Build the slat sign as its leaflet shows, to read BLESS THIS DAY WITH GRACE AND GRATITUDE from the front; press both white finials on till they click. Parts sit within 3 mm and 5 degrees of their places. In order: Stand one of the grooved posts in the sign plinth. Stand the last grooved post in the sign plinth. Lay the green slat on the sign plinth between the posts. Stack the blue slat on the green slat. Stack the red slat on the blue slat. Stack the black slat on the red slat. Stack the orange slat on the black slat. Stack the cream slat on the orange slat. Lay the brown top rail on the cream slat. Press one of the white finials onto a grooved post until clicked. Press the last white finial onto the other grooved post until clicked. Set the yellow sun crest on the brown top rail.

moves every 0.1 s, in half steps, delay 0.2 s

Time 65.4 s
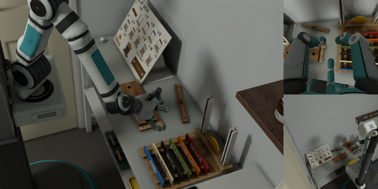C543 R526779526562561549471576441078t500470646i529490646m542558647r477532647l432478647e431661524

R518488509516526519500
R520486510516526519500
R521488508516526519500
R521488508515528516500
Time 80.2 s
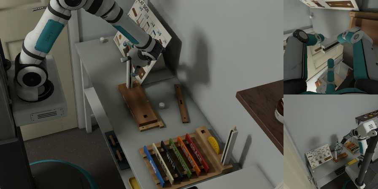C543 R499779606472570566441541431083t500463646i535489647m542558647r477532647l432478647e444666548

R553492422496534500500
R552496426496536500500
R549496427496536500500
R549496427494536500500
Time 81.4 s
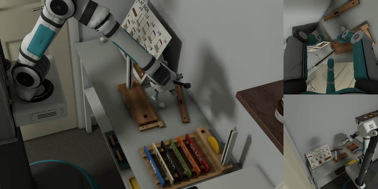C543 R535773557522575562408537488083t500463646i535489647m542558647r477532647l432478647e441664532

R552494426499536497500
R553494424499536497500
R556494421501536498500
R558496420501536498500
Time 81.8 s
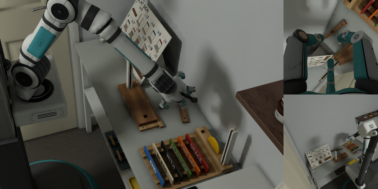C543 R547772540538576553408536513083t500463646i535489647m542558647r477532647l432478647e443666528

R557496417500534496500
R557494417500532496500
R560494416502532494500
R561494418500530494500
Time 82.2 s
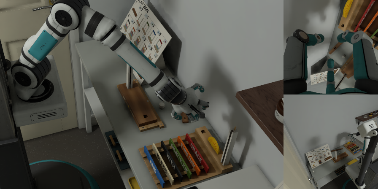C543 R561772522551575542415537538083t500463646i535489647m542558647r477532647l432478647e448669523

R558496421498526493500
R555502435500520494500
R548508454500514494500
R536514477
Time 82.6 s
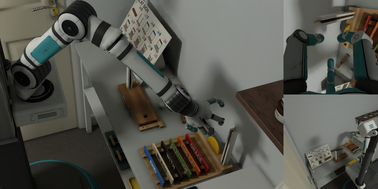C543 R575771503562573530427540555083t500463646i535489647m542558647r477532647l432478647e454675518

R522514498
R509508505
hold
R497498501
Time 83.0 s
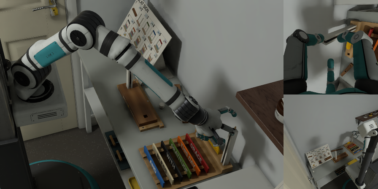C543 R583774497565571526431541560083t500463646i535489647m542558647r477532647l432478647e460681515

hold
hold
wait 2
R497498503
hold
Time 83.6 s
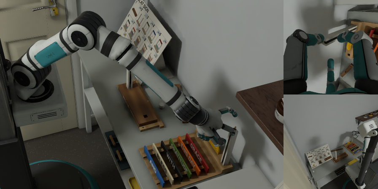C543 R584774497566571526431541560083t500463646i535489647m542558647r477532647l432478647e460681515

hold
hold
R505504504
R514514508500498500500
R525524512500496500500
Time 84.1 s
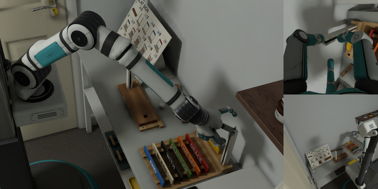C543 R584775497566571526431542560083t500463646i535489647m542558647r477532647l432478647e460681515

R533530515501496498500
R533532515
R527530513
R521524512500500500500
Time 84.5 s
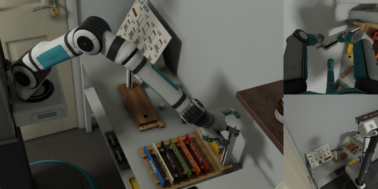C543 R590780500565571528430541558083t500463646i535489647m542558647r477532647l432478647e465686514

R515518510
R507508505
hold
hold
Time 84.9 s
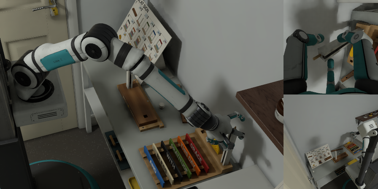C543 R595786502565571528430541558083t500463646i535489647m542558647r477532647l432478647e470692514

hold
Rt500509501i494502501r505494501
Rt500509503r504495502
Rt500510502i494502501r504495502
Rt500513499i494502501r504494501
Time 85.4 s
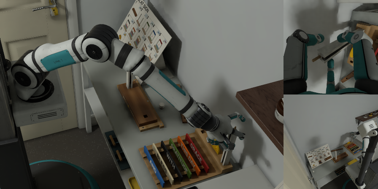C543 R595786502565571528430541558081t500464646i534489647m542558647r478531647l432478647e470692514

Ri493502501r505493500
Ri493502500r506492499
Ri491503498r505492498
hold
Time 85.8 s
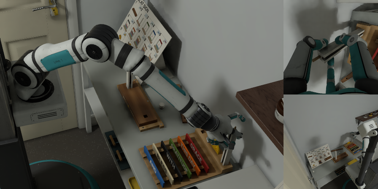C543 R595786502565571528430541558065t500480647i527491648m542558647r483524649l432478647e470692514

Rr502496498
Rr503495498
Rr504494497
Ri498501500r505493496
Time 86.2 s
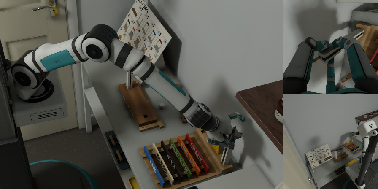C543 R595786502565571528430541558059t500481647i519494647m542558647r487518648l432478647e470692514

R497494501i496502499r506492496
R497482501t500502499i495503499r506492495
R497470501t500503499i494504498r505491495
R498456499
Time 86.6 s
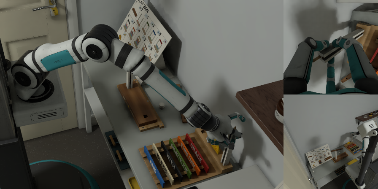C543 R595786502565571528430541558059t500481647i519493647m542558647r488517647l432478647e470692514

R497450501
R494462504498498499500
R491480507496494500500
R482492513491488501500
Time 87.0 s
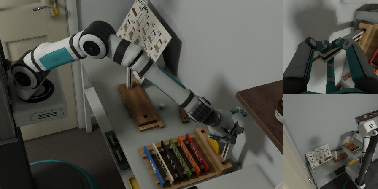C543 R595778502565571528430541558058t500481647i518494648m542558647r488516647l432478647e468689515

R476494519489482502500
R469494525484478502500
R467494526480474501500
R465494525478470500500
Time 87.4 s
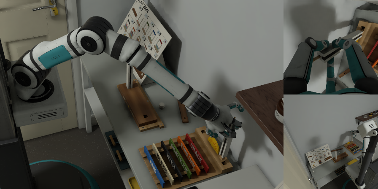C543 R592776505562573529425544549058t500481647i518494648m542558647r487516647l432478647e466686517

R467496524478468500500
R471496521478470500500
R472496522478470500500
R472494522481468499500
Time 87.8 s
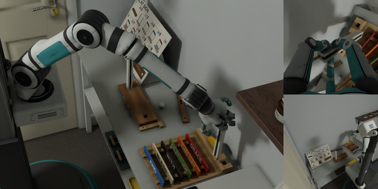C543 R585775510555578530417550524058t500481647i518494648m542558647r487516647l432478647e463682519

R473496520481468499500
R476496519480470501500
R476496519480470501500
R476496519481470499500
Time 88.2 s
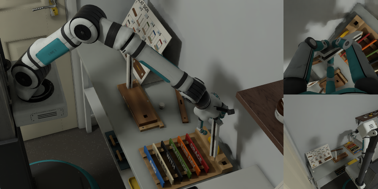C543 R579775515549582530415552496058t500481647i518494648m542558647r487516647l432478647e460679522

R477496517481468499500t500501499i500501498r501501500
R477496517481468499500t500502499r502501500
R478496517480468501500i502501498r503501500
R478496517482468502500t500503499i500502498r504499499
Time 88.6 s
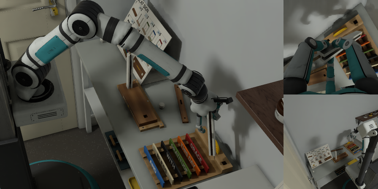C543 R574775519542587527419549468059t500481647i518494648m542558647r487516647l432478647e459677524

R479496516483468500500r505496498
R477496515483468500500t500502499i497502499r504493496
R478496517483468500500
R481496516482468502500
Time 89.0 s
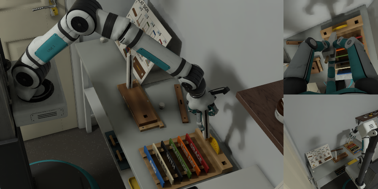C543 R570775523535590524430543442059t500483646i519495645m542558647r489520648l432478647e457675527

R480496514482468502500t500499500i499498502r497498500
R479496516485468501500t500501500i498497502r495497501
R479496516485468501500i497496501r494496501
R480496514484468502500t500503499i498498500r495496500
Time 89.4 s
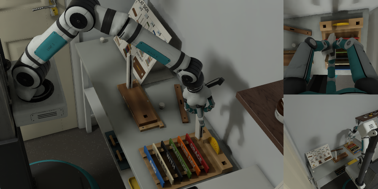C543 R565774526529594520447533422058t500481647i518496646m542558647r490517646l432478647e455673529

R482496514484466502500t500504498i500500499r499496499
R481496516484466502500i501502499r505497498
R479496516484468502500
R480498514486468503500
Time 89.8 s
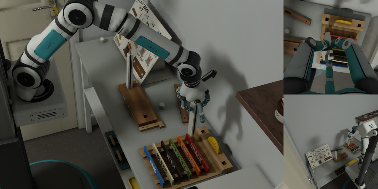C543 R561774529523596515469522408060t500482647i516493647m542558647r482515648l432478647e454672532

R482498514486468503500
R482496514486466503500
R482496514485466505500
R482496514485468505500
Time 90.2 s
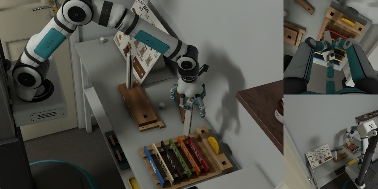C543 R557774533518598509493510401059t500482646i517494646m542558647r486517648l432478647e453671535

R482496514485468505500
R480496514485466505500
R480498514485466505500
R482498514485468505500
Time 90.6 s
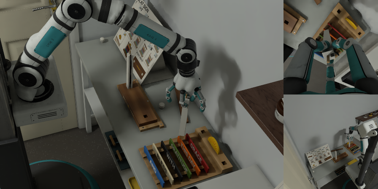C543 R553774536513599501519499402058t500482646i517494646m542558647r486517648l432478647e451670537

R482496514487468506500
R480496514487466506500
R480498514485466507500
R482498514486468508500
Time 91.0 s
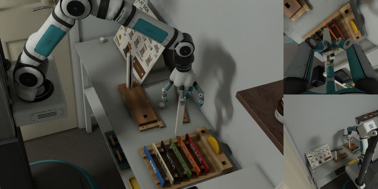C543 R549773539510599494543490410058t500482646i517494646m542558647r486517648l432478647e450669540

R482496514486468508500
R480496514486466508500
R480498514486466508500
R482498514486468508500
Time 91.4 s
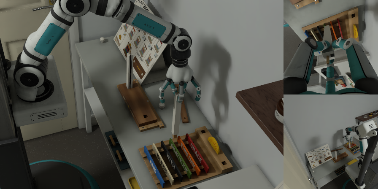C543 R545773542507599485565484426058t500483646i517494646m542558647r486517648l432478647e448668543

R482496513486468510500
R480498514486468510500
R480498514486468510500
R480498514486468510500
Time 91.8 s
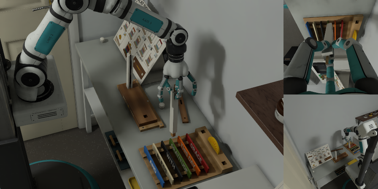C543 R541773545506597476583482447058t500483646i517494646m542558647r486517648l432478647e447667546

R480498514488468510500
R480498514488468510500
R480496514486468510500
R479496516485468511500
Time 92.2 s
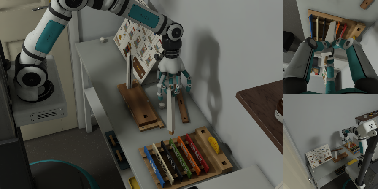C543 R537773548506594468595484472058t500483646i517494646m542558647r486517648l432478647e445666549

R479498516485470511500
R480498514485470511500
R480498514485468511500
R478498513485468511500
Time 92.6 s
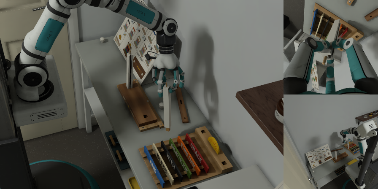C543 R533773552508591459600491497058t500483646i517494646m542558647r486517648l432478647e443666551

R477498515487470512500
R477498517487470512500
R477498515484470513500
R477498515484470513500
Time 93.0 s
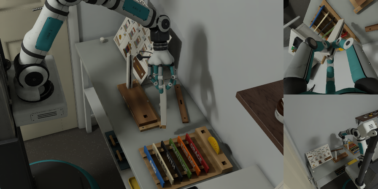C543 R528772555511587451598501522058t500482646i517495646m542558647r486517648l432478647e441665554

R477498517485470511500
R475496516485470511500
R475498516484470513500
R475498516482470513500
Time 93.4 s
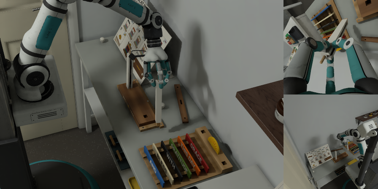C543 R524772559515581444589514544058t500482646i517495646m542558647r486517648l432478647e438664557

R474498518482470513500
R473498520484470513500
R472502517485472511500
R476510512488478510500
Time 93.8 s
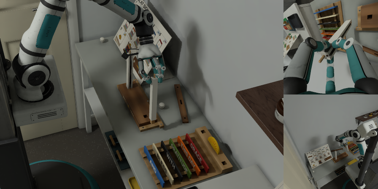C543 R518772563521575438574529560058t500482646i517495646m542558647r486517648l432478647e435664559

R481518510491484507500
R489524506494492504500
R495524502
R498516499
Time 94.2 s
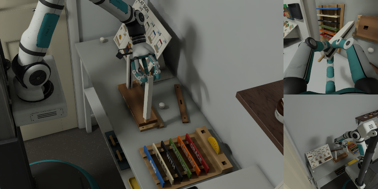C543 R514774567527571435560540569058t500482646i518495646m542558647r486517648l432478647e434664562

hold
hold
hold
hold
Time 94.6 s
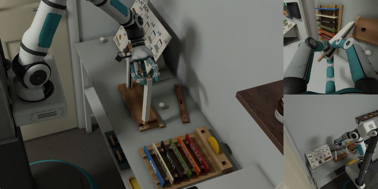C543 R513778567527570434559542569058t500482646i518495646m542558647r486517648l432478647e436665563

hold
R500498496
R500498494
hold
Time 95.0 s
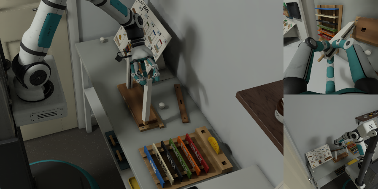C543 R513778567527571434559542569058t500482646i518495646m542558647r486517648l432478647e435665563

hold
hold
R499492497503500499500
R499486497504502500500
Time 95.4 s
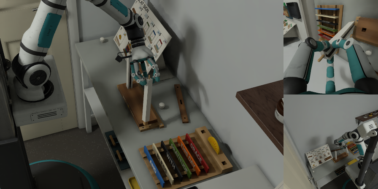C543 R513778567527571434559541569058t500482646i518495646m542558647r486517648l432478647e436665563

R499486497507506498500
R498492499510510497500
R501494498511512498500
R501494498511510498500
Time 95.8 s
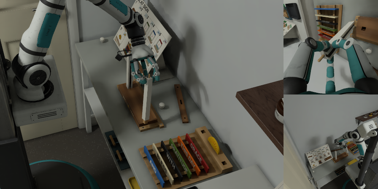C543 R513776567526572436561539569058t500482646i518495646m542558647r486517648l432478647e434664562

R499494497511510498500
R499494497511510498500
R499496497511510498500
R499496497511510498500
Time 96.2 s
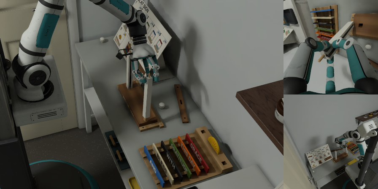C543 R513775567522577441567532567058t500482646i518495646m542558647r486517648l432478647e433663560

R498494499511510498500
R498494499511510498500
R499496497509508499500
R501496498506506500500
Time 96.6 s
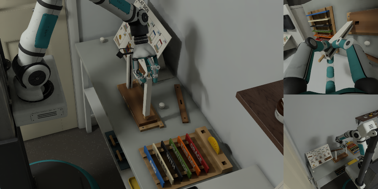C543 R513775568519582446573525564058t500482646i518495646m542558647r486517648l432478647e432662558

hold
R499498497
hold
hold
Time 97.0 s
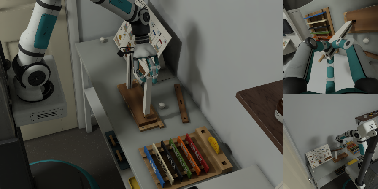C543 R513774568517585449576522561058t500482646i518495646m542558647r486517648l432478647e432662557

R499502497503500499500
R500506496505502498500
R498506495506502500500
R498504495506502500500
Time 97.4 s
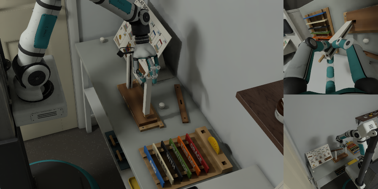C543 R513775568517585450576521562058t500482646i518495646m542558647r486517648l432478647e432662557

R500502496
hold
hold
hold
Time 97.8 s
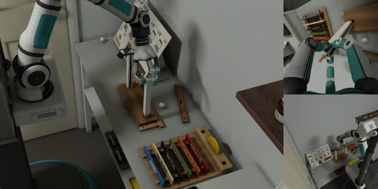C543 R513776567517587453577518561058t500482646i518495646m542558647r486517648l432478647e432662556

R496498500
R494498504
R495498502
hold
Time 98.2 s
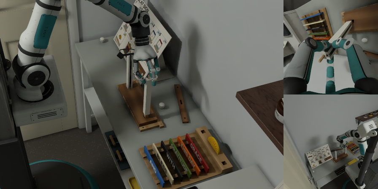C543 R513776568517587453577519561058t500482646i518495646m542558647r486517648l432478647e432662556

hold
hold
R500500500
hold
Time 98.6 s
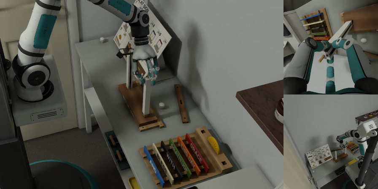C543 R513776568517587453577519561058t500482646i518495646m542558647r486517648l432478647e431662556

R500502500
R499504497
R499504497
R499506497
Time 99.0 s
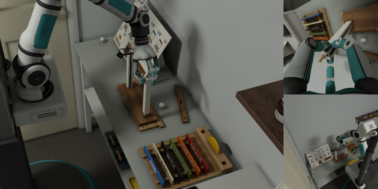C543 R513777569517587453577519561058t500482646i518495646m542558647r486517648l432478647e432662556

R499506497
R497506497
hold
hold
